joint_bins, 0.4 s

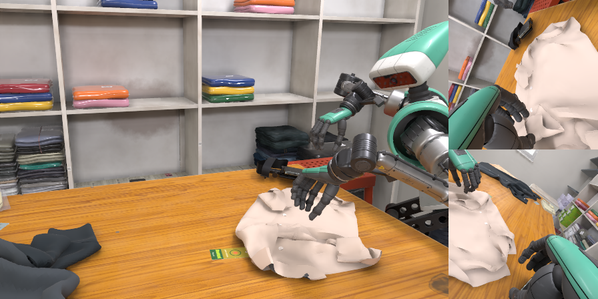R joints 123 16 -82 126 63 -69 75, 370 164 151, 9 21 -97, 69 69 21, 40, tips 15 19 125, 21 74 126, -1 74 128, -13 75 121, -27 77 109. L joints -37 50 83 109 112 -87 -79, 341 539 86, 34 13 -93, -55 83 -9, 27, tips 15 -26 125, 21 -68 126, 4 -68 125, -13 -68 122, -27 -70 109. Torso joints 108. Camera 172 1434 484, 39 -88 -27, -91 -41 1

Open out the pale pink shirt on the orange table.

128 128 128 128 128 128 128 107 128 128 128 128 128 128 128 128 128 128 128 128 128 128 128 136 137 115 107 143 102 73 72 128 128 128 128 128 128 128 128 128 128 128 128 128 128 128 128
